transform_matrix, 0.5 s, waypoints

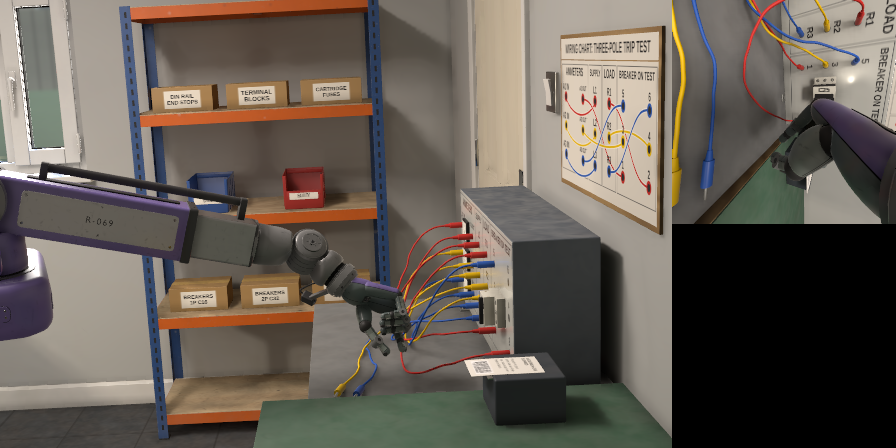R 712 -172 881, 4 -64 -77, 99 10 -3, 4, tips 15 31 122, 15 64 123, 6 36 87, -9 31 78, -18 32 70. Base. Camera 111 -1605 1391, 33 93 -18, 94 -34 -5
matrix: -0.096 0.995 0.039 0.712 0.762 0.099 -0.640 -0.172 -0.640 -0.031 -0.768 0.881; gripper: 0.004; thumb: 0.015 0.031 0.122; index: 0.015 0.064 0.123; middle: 0.006 0.036 0.087; ring: -0.009 0.031 0.078; little: -0.018 0.032 0.070
base: 0.000 0.000 0.000

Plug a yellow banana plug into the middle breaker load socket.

matrix: 0.340 0.872 -0.352 0.636 0.665 -0.488 -0.566 -0.137 -0.665 -0.042 -0.745 0.851; thumb: 0.014 0.031 0.121; index: 0.015 0.065 0.122; middle: 0.007 0.036 0.087; ring: -0.009 0.032 0.078; little: -0.017 0.033 0.070
